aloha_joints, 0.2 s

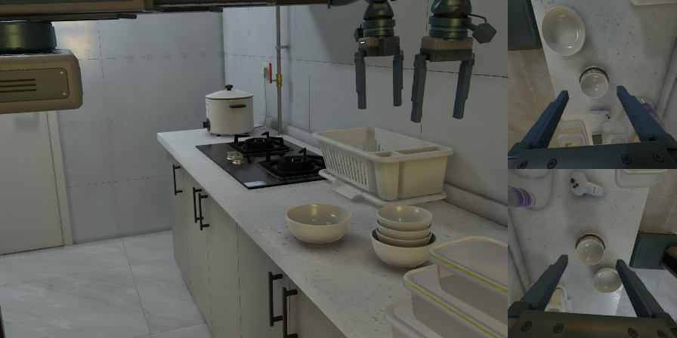R joints 21 182 182 6 -92 -109, 764 -425 339, 0 11 -99, -100 3 0, 80. L joints -28 188 220 5 -88 -60, 767 -230 339, 0 -9 -100, 100 4 -1, 80. Torso joints 919. Camera 130 -1207 489, 32 91 -25, 94 -34 -3
[-0.485, 0.188, 0.220, 0.084, -1.528, -1.048, 1.00, 0.373, 0.182, 0.182, 0.101, -1.605, -1.910, 1.00, 0.919]

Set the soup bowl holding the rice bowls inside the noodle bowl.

[-0.492, 0.190, 0.221, 0.091, -1.526, -1.076, 1.00, 0.370, 0.183, 0.183, 0.102, -1.601, -1.939, 1.00, 0.919]
